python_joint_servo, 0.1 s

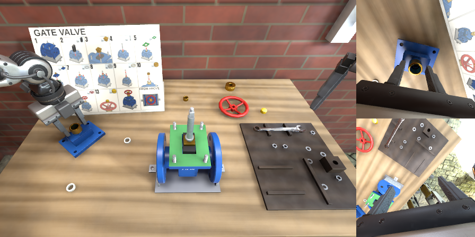R joints 125 76 -100 130 -68 103 96, 299 -285 273, 0 0 -100, -65 -76 0, 101. L joints 100 57 -121 95 -87 67 -90, 452 324 60, 0 0 -100, 81 -59 0, 47. Torso joints 354. Base. Head 0 49. Camera 118 0 476, 66 0 -75, 0 -100 0
right.servo_j([2.179, 1.322, -1.738, 2.266, -1.180, 1.796, 1.678])
right.gripper.move(0.101)
left.servo_j([1.741, 1.000, -2.109, 1.662, -1.511, 1.169, -1.575])
left.gripper.move(0.047)
torso.move(0.354)
base.move(0.000, 0.000, 0.000)
head.move(0.000, 0.849)

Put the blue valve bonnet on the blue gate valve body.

left.servo_j([1.725, 0.996, -2.111, 1.655, -1.518, 1.152, -1.574])
